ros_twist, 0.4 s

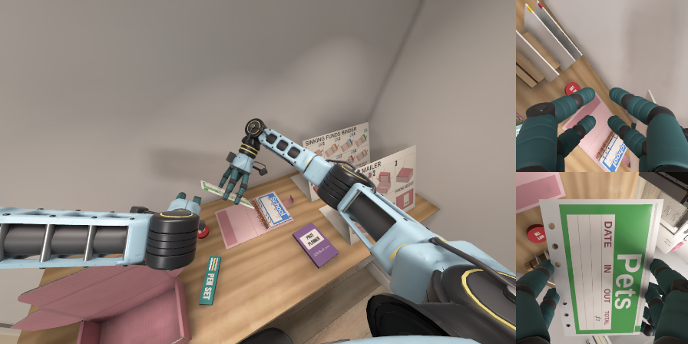R 504 -56 1058, -47 62 -63, -84 -8 54, 100, tips 19 -58 132, 19 58 132, -19 58 132, -19 -58 132. L 448 70 1092, 73 10 -68, 62 -52 59, 14, tips 18 15 131, 19 -15 131, -19 -15 131, -19 15 131. Base. Camera 133 -28 1484, 69 -24 -68, -33 -94 0

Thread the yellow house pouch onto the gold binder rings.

right_twist: {linear: {x: -0.059, y: -0.118, z: -0.126}, angular: {x: 0.05, y: -0.44, z: 0.51}}
right_gripper: {position: 0.085}
right_thumb: {thumb_x: 0.000, thumb_y: 0.000, thumb_z: 0.000}
right_index: {index_x: 0.000, index_y: 0.000, index_z: 0.000}
right_middle: {middle_x: 0.000, middle_y: 0.000, middle_z: 0.000}
right_ring: {ring_x: 0.000, ring_y: 0.000, ring_z: 0.000}
left_twist: {linear: {x: 0.061, y: 0.122, z: -0.046}, angular: {x: -0.26, y: 0.48, z: 0.42}}
left_gripper: {position: 0.014}
left_thumb: {thumb_x: 0.000, thumb_y: 0.000, thumb_z: 0.000}
left_index: {index_x: 0.000, index_y: 0.000, index_z: 0.000}
left_middle: {middle_x: 0.000, middle_y: 0.000, middle_z: 0.000}
left_ring: {ring_x: 0.000, ring_y: 0.000, ring_z: 0.000}
cmd_vel: {linear: {x: 0.000, y: 0.000}, angular: {z: 0.000}}
